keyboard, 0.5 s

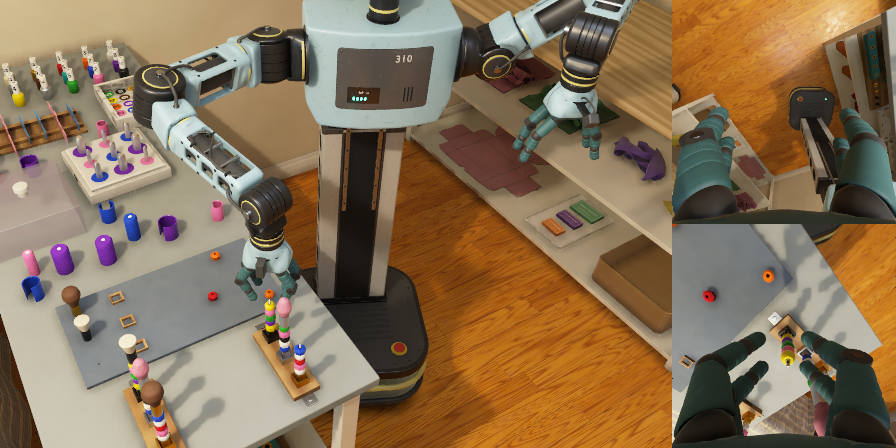R -89 943 838, -1 100 3, 98 1 -19, 36, tips 19 -26 131, 19 26 132, -19 26 131, -19 -26 131. L 427 715 994, 0 100 0, -99 0 -10, 112, tips 19 66 131, 19 -66 131, -19 -66 131, -19 66 131. Base. Camera 1076, 2 68 74, 100 -4 0

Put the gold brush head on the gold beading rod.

R> a93 r9 w6 k6 e15 j5 z10
